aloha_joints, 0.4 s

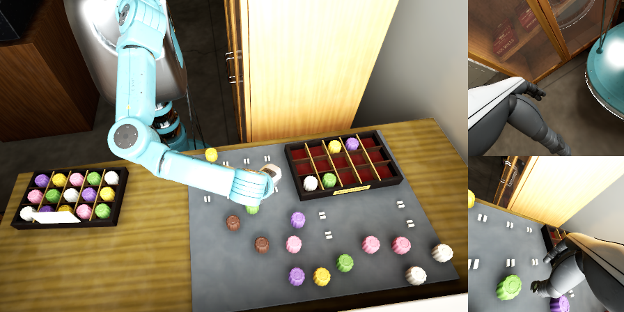R joints -38 56 52 78 103 -78 -79, 247 -618 903, 1 0 -100, 80 60 1, 27, tips 15 18 124, 15 76 126, 7 43 74. L joints -25 22 -17 53 40 -3 -13, 40 350 493, -34 0 -94, -94 0 34, 96, tips 15 12 123, 21 -106 124, 4 -106 125. Torso joints 341. Base. Camera 78 -991 1642, 13 57 -81, 95 -31 -6
[-0.428, 0.389, -0.290, 0.931, 0.705, -0.052, -0.223, 1.00, 0.015, 0.012, 0.123, 0.021, -0.106, 0.124, 0.004, -0.106, 0.125, -0.670, 0.976, 0.911, 1.365, 1.793, -1.360, -1.373, 0.28, 0.015, 0.018, 0.124, 0.015, 0.076, 0.126, 0.007, 0.043, 0.074, 0.341, 0.000, 0.000, 0.000]

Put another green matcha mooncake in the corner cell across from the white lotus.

[-0.435, 0.387, -0.278, 0.942, 0.699, -0.060, -0.225, 1.00, 0.015, 0.012, 0.123, 0.021, -0.106, 0.124, 0.004, -0.106, 0.125, -0.748, 0.895, 0.970, 1.368, 1.799, -1.388, -1.463, 0.28, 0.015, 0.018, 0.124, 0.015, 0.076, 0.126, 0.007, 0.043, 0.074, 0.339, 0.000, 0.000, 0.000]
